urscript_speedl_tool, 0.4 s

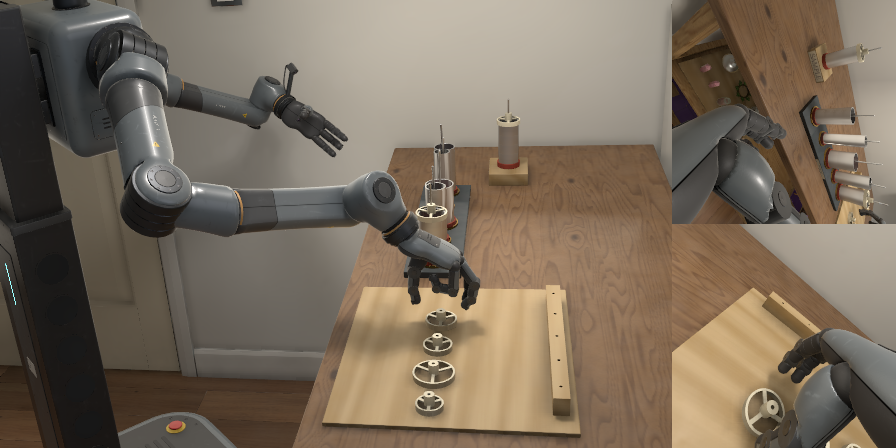R 120 763 1367, 0 100 0, 98 0 -19, 68, tips 17 4 123, 27 89 124, 6 89 125, -13 40 66. L -87 684 2090, 28 -3 -96, -71 -68 -18, 96, tips 17 13 122, 29 -106 123, 6 -107 125, -18 -107 121. Base. Camera 821, -3 41 91, 100 8 0

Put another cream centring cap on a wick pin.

speedl(in_tool([-0.001, 0.000, 0.018, 0.00, 0.00, 0.00]), a=5) # right
rq_move(87) # right
set_thumb([0.000, 0.009, 0.000]) # right
set_index([-0.001, -0.009, 0.000]) # right
set_middle([0.000, -0.007, 0.000]) # right
set_ring([0.000, 0.000, 0.000]) # right
speedl(in_tool([0.000, 0.000, 0.000, 0.00, 0.00, 0.00]), a=5) # left
rq_move(0) # left
set_thumb([0.000, 0.000, 0.000]) # left
set_index([0.000, 0.000, 0.000]) # left
set_middle([0.000, 0.000, 0.000]) # left
set_ring([0.000, 0.000, 0.000]) # left
set_base([0.000, 0.000, 0.000])
